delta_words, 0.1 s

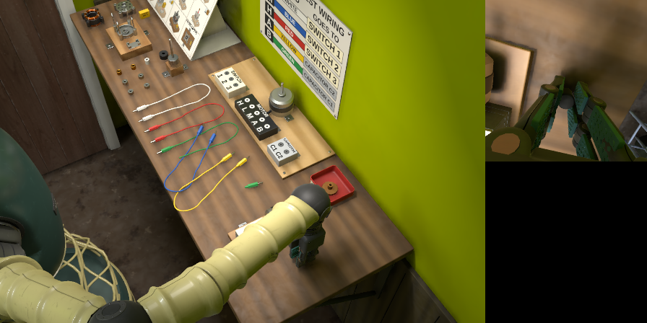R 119 1212 614, 0 100 -1, 48 -1 -88, 17. Camera 1246, -2 80 60, 100 2 0

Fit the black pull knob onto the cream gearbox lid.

R left 17 up 30 away 9 tipaway 0 close 17
